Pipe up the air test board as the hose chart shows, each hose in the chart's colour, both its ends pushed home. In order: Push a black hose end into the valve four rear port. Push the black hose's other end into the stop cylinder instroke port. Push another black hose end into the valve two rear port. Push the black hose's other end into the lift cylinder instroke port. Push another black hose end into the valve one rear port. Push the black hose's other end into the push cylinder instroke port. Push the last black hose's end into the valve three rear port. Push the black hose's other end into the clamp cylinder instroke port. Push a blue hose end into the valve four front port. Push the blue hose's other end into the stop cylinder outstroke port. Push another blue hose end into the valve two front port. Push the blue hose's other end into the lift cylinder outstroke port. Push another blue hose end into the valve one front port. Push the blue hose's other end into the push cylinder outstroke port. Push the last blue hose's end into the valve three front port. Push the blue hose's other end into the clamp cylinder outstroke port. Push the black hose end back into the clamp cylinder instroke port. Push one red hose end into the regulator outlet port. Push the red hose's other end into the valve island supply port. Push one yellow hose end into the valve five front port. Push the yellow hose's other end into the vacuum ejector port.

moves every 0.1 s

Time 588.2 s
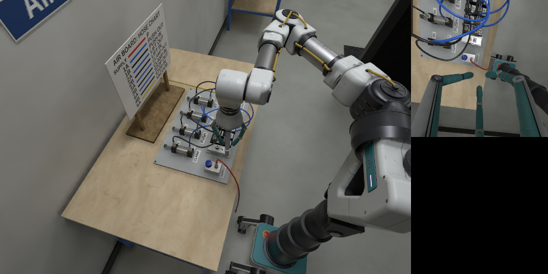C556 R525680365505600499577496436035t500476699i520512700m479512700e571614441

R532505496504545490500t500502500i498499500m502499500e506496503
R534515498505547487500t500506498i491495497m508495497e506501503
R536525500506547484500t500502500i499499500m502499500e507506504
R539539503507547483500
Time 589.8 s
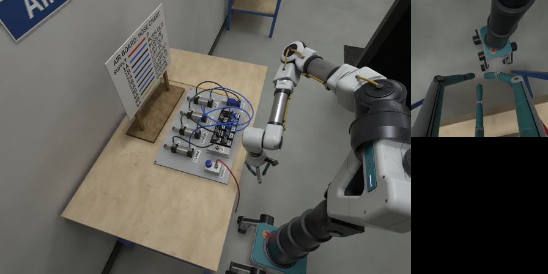C556 R566754368522597493410518460026t500480700i517509699m484510700e593647445

R506566492512529526500e533546489
R507559492510526528500e536544488
R507549492508521528500
R505533493505515522500
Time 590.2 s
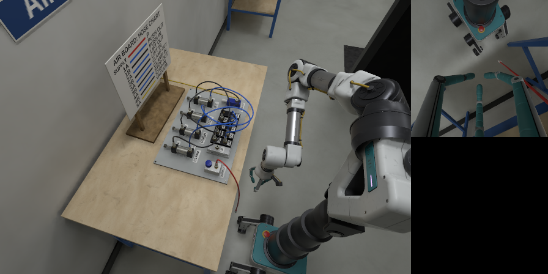C556 R566774366492600503401492489026t500480700i517509699m484510700e603663440

R503520495503509516500
hold
hold
R500500499500501502500
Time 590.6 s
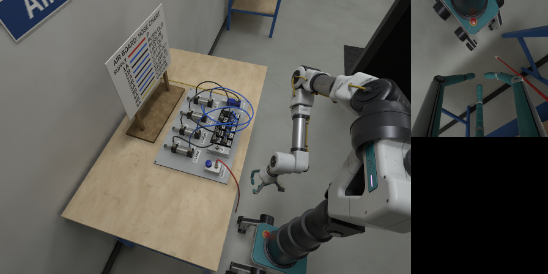C556 R566778366482598506402483494026t500480700i517509699m484510700e608668438

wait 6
R500499500
hold
hold
hold
